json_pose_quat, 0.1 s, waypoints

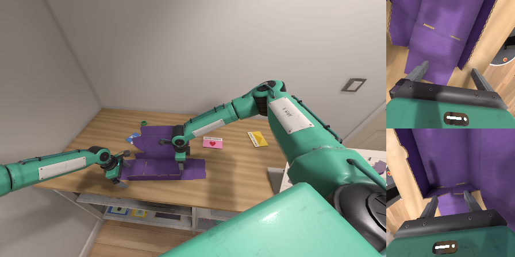R 545 -143 74, 1 1 -100, 93 -38 1, 67. L 608 145 28, -4 -25 -97, -98 18 0, 109. Base. Head -23 45. Camera 123 -30 750, 66 -28 -70, -39 -92 0
{"right": {"position": [0.545, -0.143, 0.074], "rotation": [0.001, -0.830, -0.558, -0.006], "gripper": 0.067}, "left": {"position": [0.608, 0.145, 0.028], "rotation": [0.099, 0.634, -0.763, 0.084], "gripper": 0.109}, "base": [0.000, 0.000, 0.000], "head": [-0.400, 0.781]}

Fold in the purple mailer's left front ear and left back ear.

{"right": {"position": [0.546, -0.146, 0.052], "rotation": [0.006, -0.829, -0.559, 0.002], "gripper": 0.070}, "left": {"position": [0.647, 0.126, 0.024], "rotation": [0.122, 0.660, -0.731, 0.123]}, "base": [0.000, 0.000, -0.001], "head": [-0.398, 0.781]}
